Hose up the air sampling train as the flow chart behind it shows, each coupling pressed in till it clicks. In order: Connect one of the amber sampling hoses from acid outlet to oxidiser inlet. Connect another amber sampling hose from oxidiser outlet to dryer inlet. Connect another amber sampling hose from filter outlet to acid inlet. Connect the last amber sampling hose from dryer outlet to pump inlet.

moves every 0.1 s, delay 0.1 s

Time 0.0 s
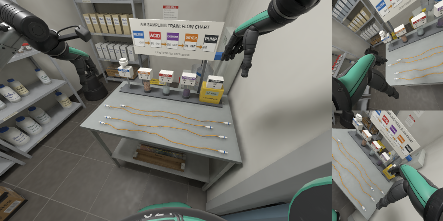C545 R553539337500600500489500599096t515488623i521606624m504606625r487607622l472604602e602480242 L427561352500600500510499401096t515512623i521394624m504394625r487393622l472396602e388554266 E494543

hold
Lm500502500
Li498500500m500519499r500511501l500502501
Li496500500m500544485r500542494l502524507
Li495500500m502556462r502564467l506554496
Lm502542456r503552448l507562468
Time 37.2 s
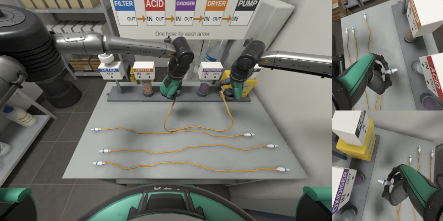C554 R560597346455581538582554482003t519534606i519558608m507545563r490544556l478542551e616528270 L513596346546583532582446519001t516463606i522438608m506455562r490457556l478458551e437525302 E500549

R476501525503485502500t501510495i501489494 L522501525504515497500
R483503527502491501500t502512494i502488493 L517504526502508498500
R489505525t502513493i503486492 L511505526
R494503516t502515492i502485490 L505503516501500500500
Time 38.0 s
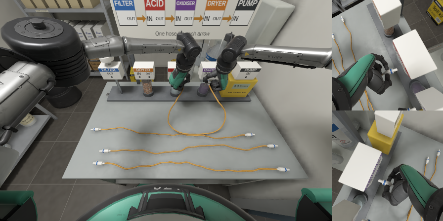C554 R550598360447578532583556499003t519534606i518557607m507545563r490544556l478542551e607528281 L523598360554580527583444502001t516462606i522438608m506455562r490457556l478458551e448530303 E500549

hold
hold
Rt500506497
hold
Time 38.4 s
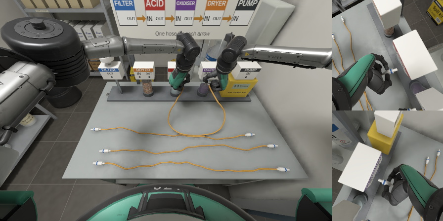C554 R550598360447578532583556499003t520533606i518558608m507545563r490544556l478542551e607528281 L523598360554580527583444502001t516462606i522438608m506455562r490457556l478458551e448530303 E500549

Lt501487492
R500500500
hold
hold
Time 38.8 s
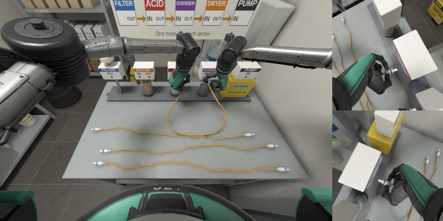C554 R550598360447578532583556499003t519533606i518558608m507545563r490544556l478542551e607528281 L523598360554580527583444502001t516462606i522438608m506455562r490457556l478458551e448530303 E500549

hold
hold
hold
hold
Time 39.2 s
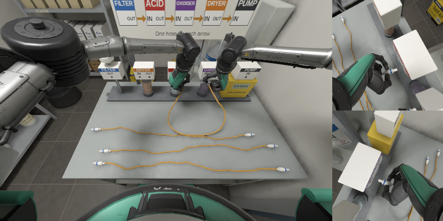C554 R550598360447578532583556499003t519533606i518558608m507545563r490544556l478542551e607528281 L523598360554580527583444502001t516462606i522438608m506455562r490457556l478458551e448530303 E500549

hold
hold
hold
R499500501502501500500 L501498501499497500500
R497500502503502500500 L502497503498495500500
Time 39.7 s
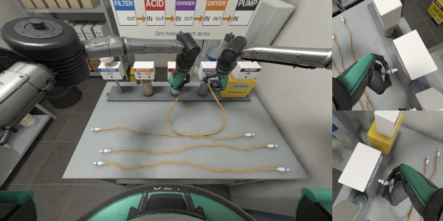C554 R550598360447578533583556499003t519533606i518558608m507545563r490544556l478542551e607528281 L523597360553580527583444504001t516462606i522438608m506455562r490457556l478458551e449530303 E500549

R498501504 L502498505498495500500
R499500506501501500500 L501499507499497500500
R499500507 L500499507500498500500
R499499506 L499500506
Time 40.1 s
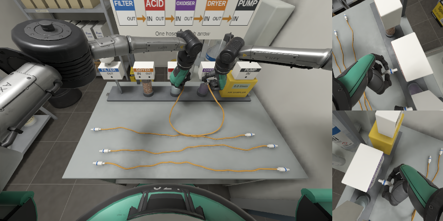C554 R549598362448577536583556499003t519533606i518558608m507545563r490544556l478542551e606528282 L523597362552581528582444509001t516462606i522438608m506455562r490457556l478458551e452530303 E500549

L500500503
hold
hold
R500500500
hold
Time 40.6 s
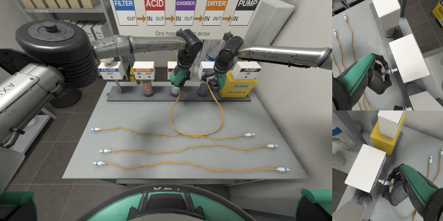C554 R549598363448577536583556499003t519533606i518558608m507545563r490544556l478542551e605528283 L523597364552580529582444509001t516462606i522438608m506455562r490457556l478458551e453531303 E500549

hold
hold
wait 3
Lt501488493i500514490
hold
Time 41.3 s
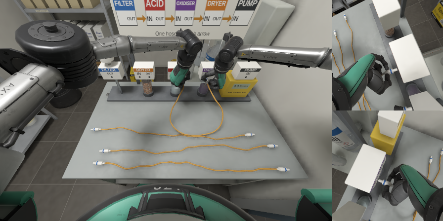C554 R549598364448577536583556499003t519533606i518558608m507545563r490544556l478542551e605529283 L523597364552580529582444509001t516462606i522438608m506455562r490457556l478458551e453531303 E500549

hold
Rt500505498i502492495 Lt503487493i495511494
hold
Lt506486493
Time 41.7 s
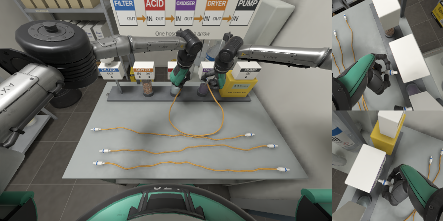C554 R549598364448577536583556499003t519533606i518558608m507545563r490544556l478542551e605529283 L523597364552580529582444509000t512462606i526440606m506455562r490457556l478458551e453531303 E500549

Li498514492
hold
Li500516490
hold
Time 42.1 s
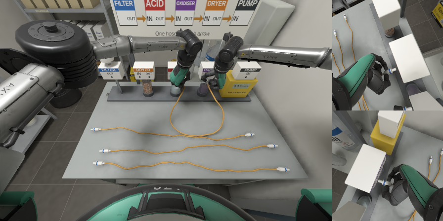C554 R549598364448577536583556499003t518533607i519557607m507545563r490544556l478542551e605529283 L523597364552580529582444509000t513462606i518438608m506455562r490457556l478458551e453531303 E500549

hold
R500500501 L500500501499500500500t504486492i496512492
R500500503 L500500503498500500500
R500500503 L500500503
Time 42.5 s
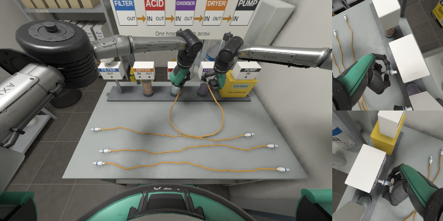C554 R549598364448577536583556499003t518533607i519557607m507545563r490544556l478542551e605529283 L523597364552581529582444510000t512462606i525441608m506455562r490457556l478458551e453531303 E500549

R500499503 L500500503t506486492i502516489
R500499503 L500500503
R499499503 L500500502
Rt502506497 L499499502500500500500
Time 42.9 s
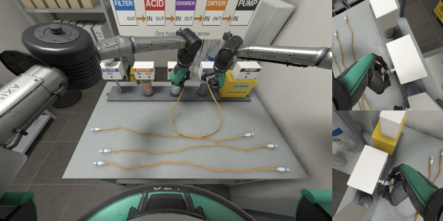C554 R549598365448577536583556499003t518533607i519557607m507545563r490544556l478542551e604529283 L523597365552581527582444510000t514462606i520439608m506455562r490457556l478458551e455531302 E500549

Rt502507496
Rt502509495i501491495
R500500501t501511494i501489494
Rt502512494i502488493
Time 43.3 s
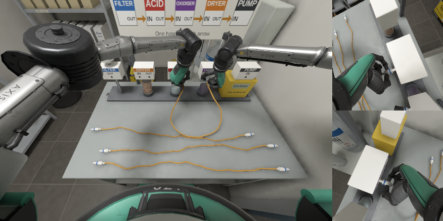C554 R549598366448577536583556499003t519533606i519557607m507545563r490544556l478542551e604529284 L523597365552581527582444511000t514462606i521439608m506455562r490457556l478458551e455531303 E500549

R500500501
Rt501508496i501492496
Rt501509495i502491495
Rt501511494i502489494
